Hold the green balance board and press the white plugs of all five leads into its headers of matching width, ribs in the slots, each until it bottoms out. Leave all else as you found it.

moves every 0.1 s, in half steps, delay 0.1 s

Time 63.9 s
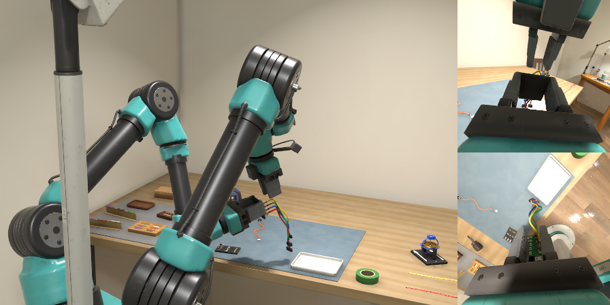C514 R533631646529595513545498411023 L524638641588470536538500408044

R498532555492468506500
R493540555492468506500
R493540553492466508500
R490540552492466508500
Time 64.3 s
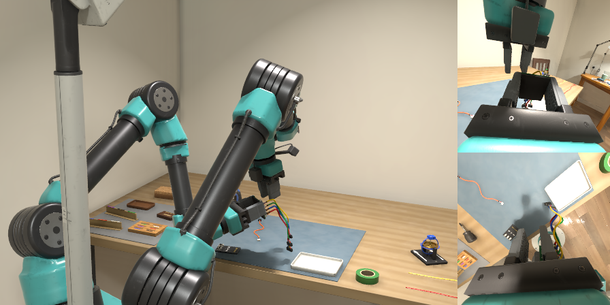C514 R533638658521597512566495425023 L524638641588470536538500408044

R491542554492468506500
R491540554492468506500
R493542553492466508500
R492544552492466508500
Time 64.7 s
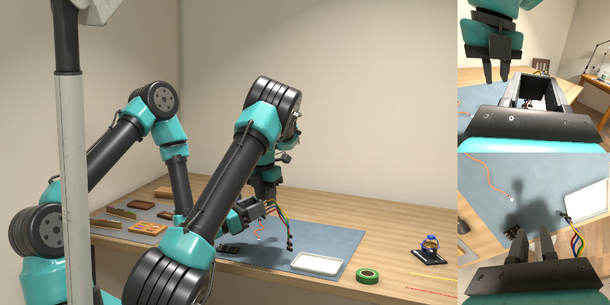C514 R531647670513599509583495445023 L524638641588470536538500408044

R492546552492468506500
R490552552490468507500
R490558552492468508500
R491570550492468508500
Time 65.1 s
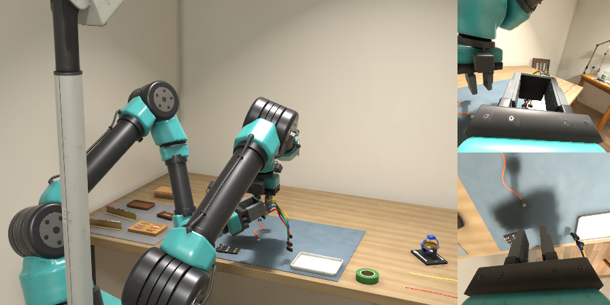C514 R529658681505600504594496467023 L524638641588470536538500408044

R493578544493472505500
R495580535495480504500
R497574523497486503500
R500556515498490501500
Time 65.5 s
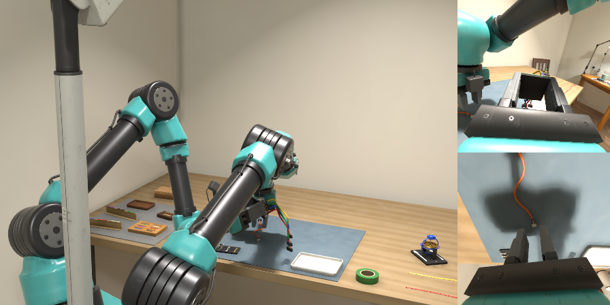C514 R527675690500600499599500486023 L524638641588470536538500408044

R498538512498494501500
R498518505500496500500
hold
R500498500
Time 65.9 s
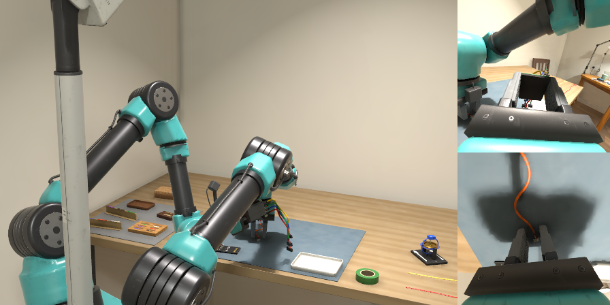C514 R527682691500600498600500490023 L524638641588470536538500408044

hold
R501502502
R502506504500494500500
R501512506500488500500
R500512504
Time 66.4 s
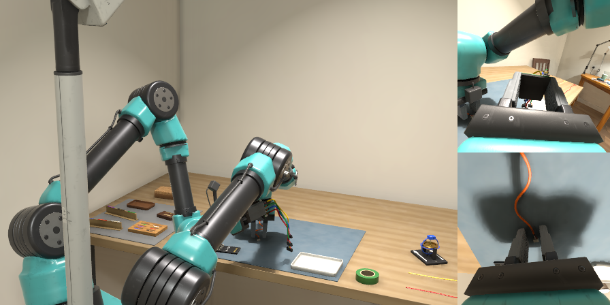C514 R527683692500600499600500492023 L524638641588470536538500408044

R500510500
R500506500
hold
R500502500500500500477
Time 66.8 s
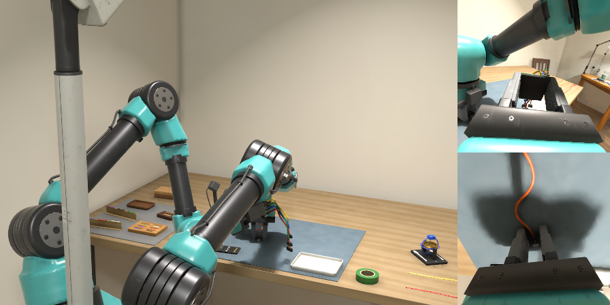C514 R527685692500600499600500496023 L524638641588470536538500408044

hold
hold
hold
hold
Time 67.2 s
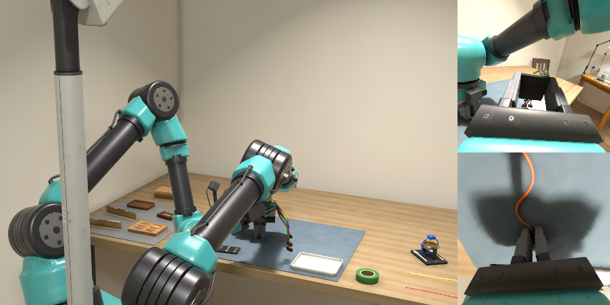C514 R527685692500600499600500496009 L524638641588470536538500408044

hold
R499480498500502500500
R499454494502504499500
R504424489504508498500
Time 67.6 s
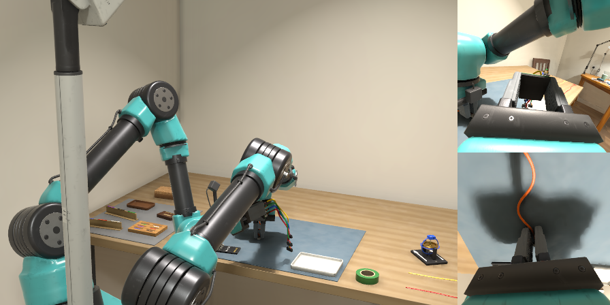C514 R527682692500600499600500495009 L524638641588470536538500408044

R506406484504510498500
R507400477504516498500
R510408467505522496500
R515422459507528495500
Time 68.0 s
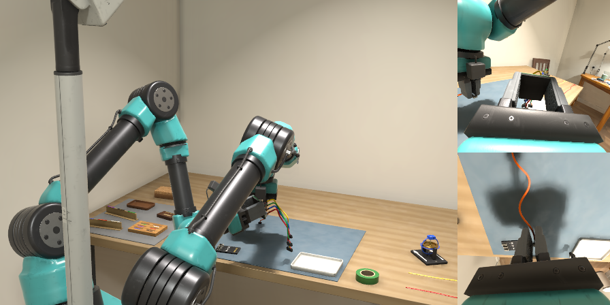C514 R528662688502600502599498484009 L524638641588470536538500408044

R517436453507532495500
R518448451508534494500
R516456452508534494500
R516462452508534492500
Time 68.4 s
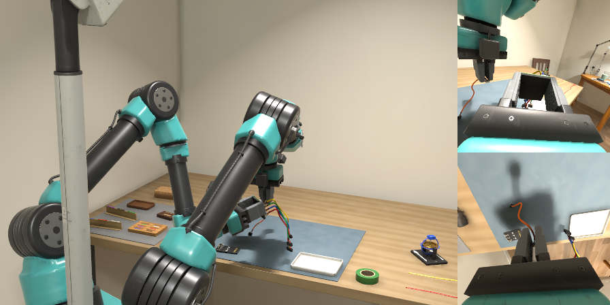C514 R532648678508599508592495460009 L524638641588470536538500408044

R518466451508534492500
R519468453508532494500
R518468451508532494500
R516470452508534494500
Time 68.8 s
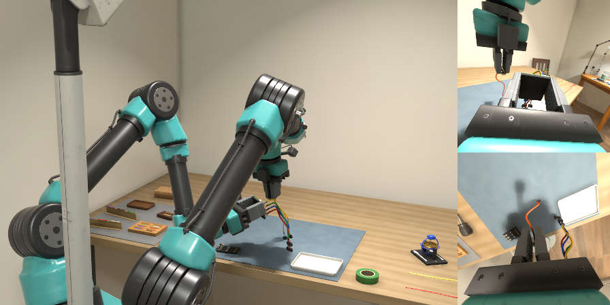C514 R536640667516598512578495438009 L524638641588470536538500407044

R516468452508534494500
R515470450508534492500
R514470448508534492500
R510470448508534494500
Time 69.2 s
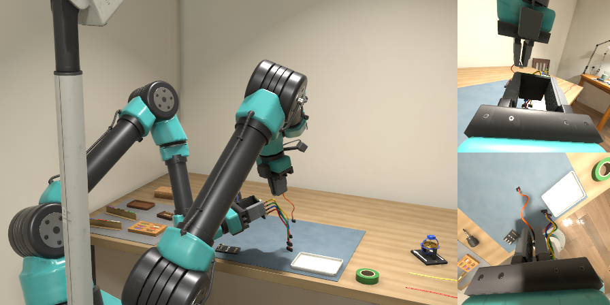C514 R539634656525596513559496419009 L524638641588470536538500408044

R504476448508532494500
R486488452507524495500
R467502460503516497500
R461510471501508497500
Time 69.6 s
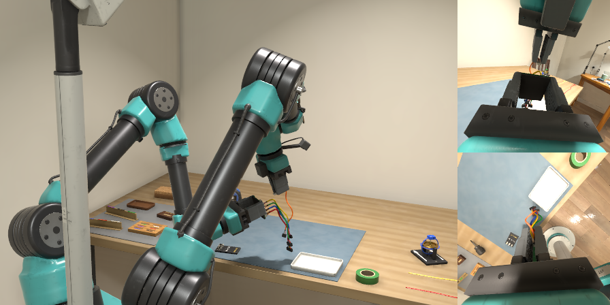C514 R538630645531594513541499409009 L524638641588470536538500408044

R468510481
R483508492
hold
R498500501
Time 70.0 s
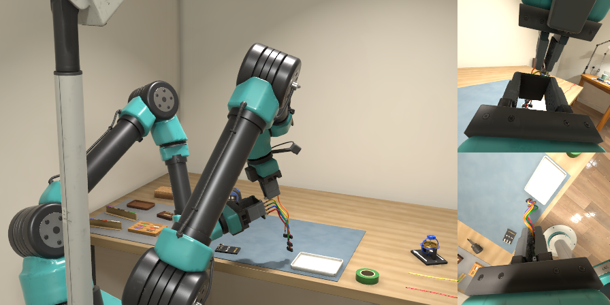C514 R533631641532594513539499408009 L524638641588470536538500408044

hold
R500500500
hold
hold
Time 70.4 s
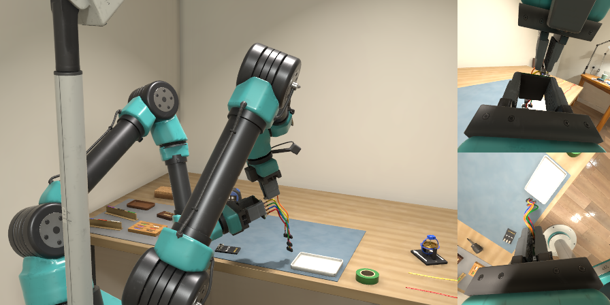C514 R533631641532594513539499408009 L524638641588470536538500408044

hold
R495502498501496502500
R490504498501492502500
R490504498
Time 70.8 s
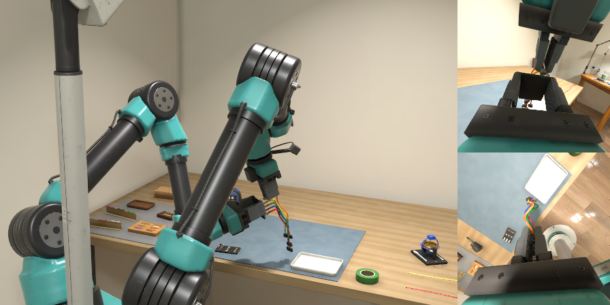C514 R532632641531594514541500409009 L524638641588470536538500408044

R492504497
R491504495
R489504496
R489504496
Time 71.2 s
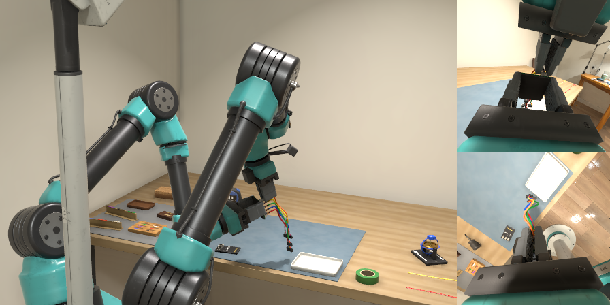C514 R530632640531594514542500409009 L523638641588470536538500407044

R487506495
R484508494
R484508494
hold
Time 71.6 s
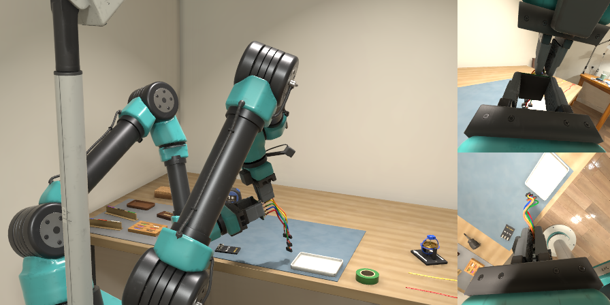C514 R528633640532594515542500409009 L523638641588470536537500407044

hold
hold
R498502501
R503500503
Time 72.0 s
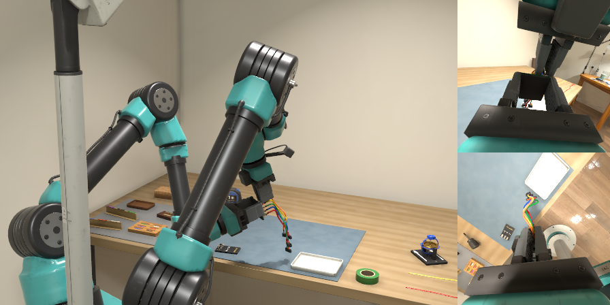C514 R528633640532594515542500409009 L523638641588470536537500407044

R505498502
R505498502
R497502499
R489504496
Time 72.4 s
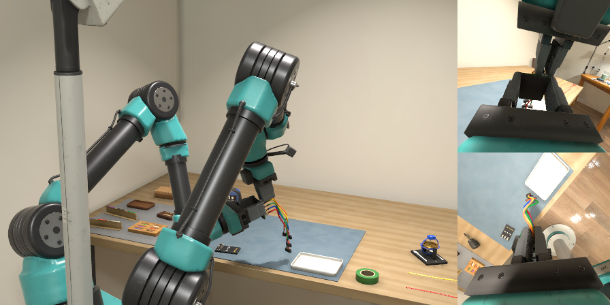C514 R529633640531594514542500409009 L524638641588470536538500407044

R489504496
hold
R500502500
R503500503499500503517
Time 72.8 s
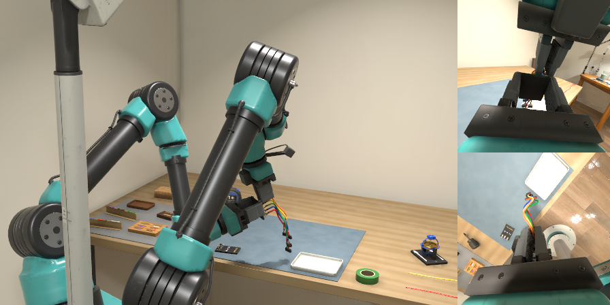C514 R528633640532594515542500409009 L523638641588470536538500407044

hold
R500500500
hold
hold
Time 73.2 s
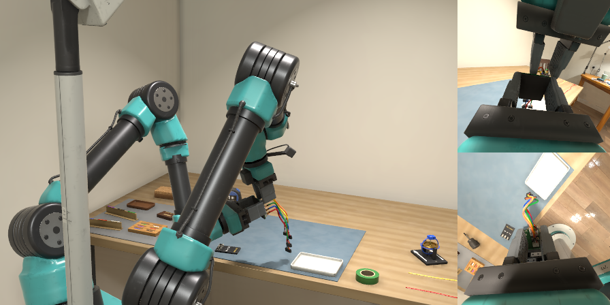C514 R529633640531594514542500409026 L524638641588470536538500408044

hold
R503500501496504506500
R503502501494508511500
hold
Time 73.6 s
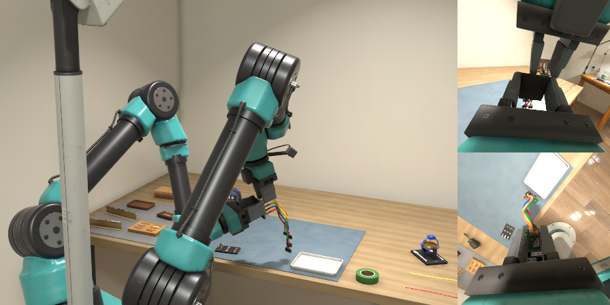C514 R529633640528595512540500408026 L524638641588470536538500408044

hold
hold
R500500500500500500474
hold
hold
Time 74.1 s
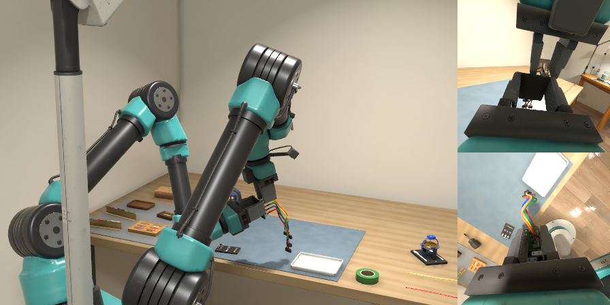C514 R529633640526596511539499408022 L524638641588470536538500408044

hold
hold
hold
hold
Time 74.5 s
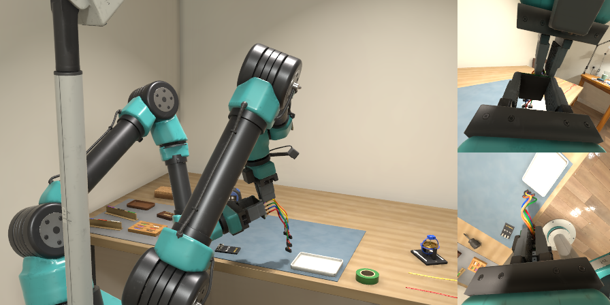C514 R529633640526596510539499408010 L524638641588470536538500408044

hold
hold
hold
R500500500500500500515
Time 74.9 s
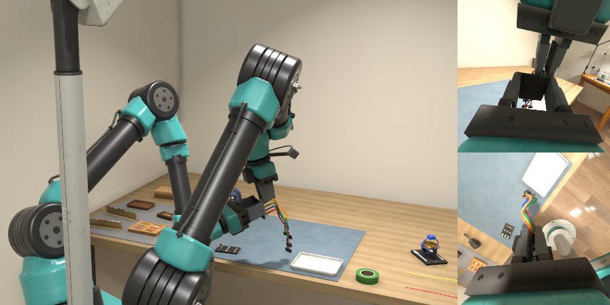C514 R529633640526596511539499408009 L524638641588470536538500408044

hold
hold
hold
hold
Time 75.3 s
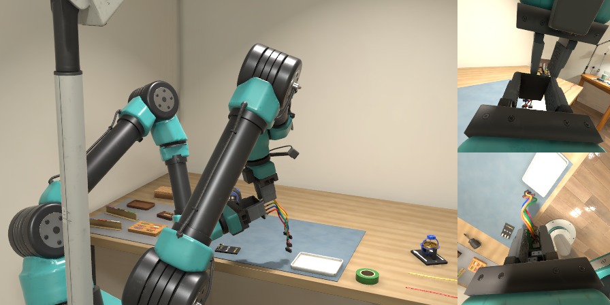C514 R529633640526596511539499408024 L524638641588470536538500408044

hold
R497502499
R497504497
R497502499
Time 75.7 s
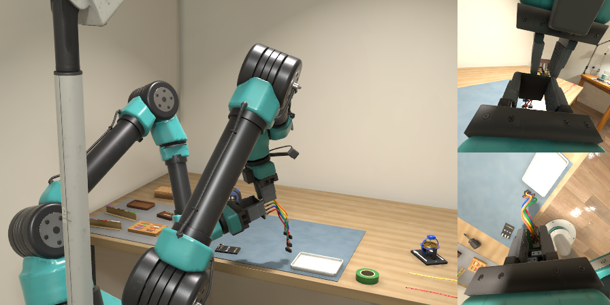C514 R529633640526596511539499408024 L524638641588470536538500408044

hold
R500500500500502500476
hold
hold
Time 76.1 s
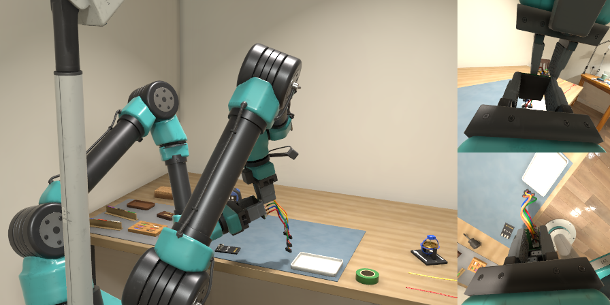C514 R529634640527596510538499408021 L524638641588470536538500407044

hold
hold
hold
L500500500500500500518
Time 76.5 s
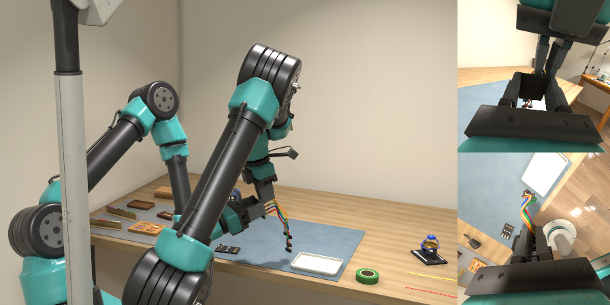C514 R529634640527596510538499408011 L524638641588470536538500407044

hold
hold
hold
hold
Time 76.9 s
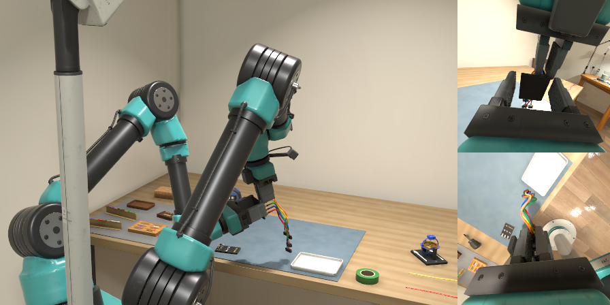C514 R529634640527596510538499408011 L524638641588470536538500407062

R514490507 L487504495
R533480516 L471510489
R550484530503502492500 L450518480
R558496549506504480500 L436522473
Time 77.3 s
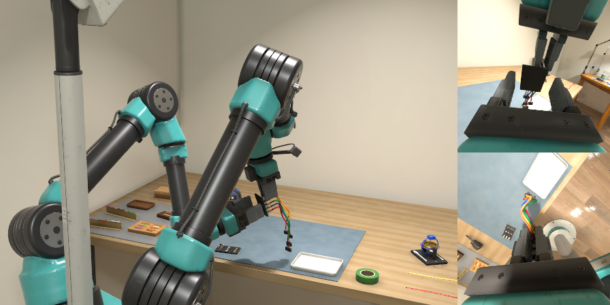C514 R532632641526596510538499408011 L520639640588470536538500408062

R549516557509506470500 L445520478
R536532557510506467500 L463512486
R527540556511508465500 L482506493
R522542556512508462500
